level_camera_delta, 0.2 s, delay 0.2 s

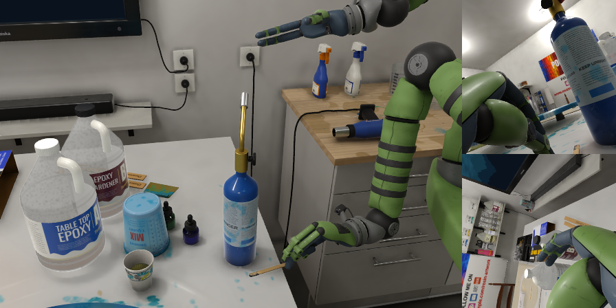R 110 218 886, -76 -1 -65, -59 43 68, 118, tips 15 -28 141, 23 110 144, 6 110 144. L 132 683 697, -78 55 -29, 44 82 37, 9, tips 17 -24 147, 15 -60 143, 6 -35 80. Camera 722, 0 50 86, 100 0 0

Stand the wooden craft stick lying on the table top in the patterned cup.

R500500500500500500500 L520519502477495529498t499502499i500500500m500501501
